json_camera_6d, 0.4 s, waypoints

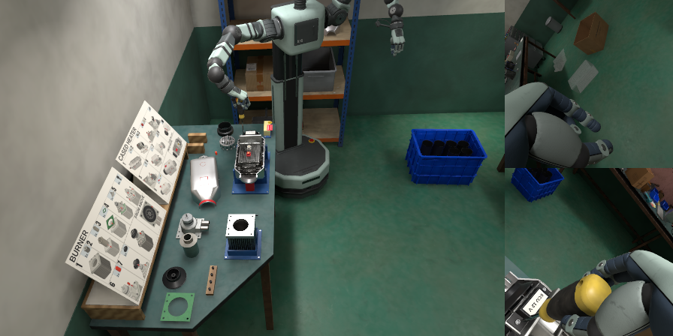R -52 -280 1693, 2 68 73, 100 5 -7, 24, tips 13 19 104, 20 57 105, 5 53 104, -8 36 47. L 721 -584 1886, 8 72 69, -8 -69 72, 5, tips 13 -26 104, 13 -52 106, 5 -36 63, -9 -34 56. Base. Camera 2060, -7 -73 -68
{"right": {"position": [-0.052, -0.280, 1.693], "rotation": [0.083, -0.729, 0.679, 0.996, 0.046, -0.071], "gripper": 0.024, "thumb": [0.013, 0.019, 0.104], "index": [0.020, 0.057, 0.105], "middle": [0.005, 0.053, 0.104], "ring": [-0.008, 0.036, 0.047]}, "left": {"position": [0.721, -0.584, 1.886], "rotation": [-0.994, 0.113, -0.001, -0.079, -0.685, 0.724], "gripper": 0.005, "thumb": [0.013, -0.026, 0.104], "index": [0.013, -0.052, 0.106], "middle": [0.005, -0.036, 0.063], "ring": [-0.009, -0.034, 0.056]}, "base": [0.000, 0.000, 0.000]}

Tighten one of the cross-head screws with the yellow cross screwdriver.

{"right": {"position": [-0.052, -0.283, 1.694], "rotation": [0.051, -0.730, 0.681, 0.999, 0.023, -0.049], "gripper": 0.009, "thumb": [0.016, 0.042, 0.097], "index": [0.018, 0.043, 0.101], "middle": [0.005, 0.044, 0.099], "ring": [-0.008, 0.036, 0.047]}, "left": {"position": [0.721, -0.586, 1.887], "rotation": [-0.994, 0.113, 0.000, -0.078, -0.685, 0.725], "gripper": 0.005, "thumb": [0.013, -0.026, 0.105], "index": [0.013, -0.052, 0.105], "middle": [0.005, -0.037, 0.063], "ring": [-0.009, -0.034, 0.056]}, "base": [0.000, 0.000, 0.000]}
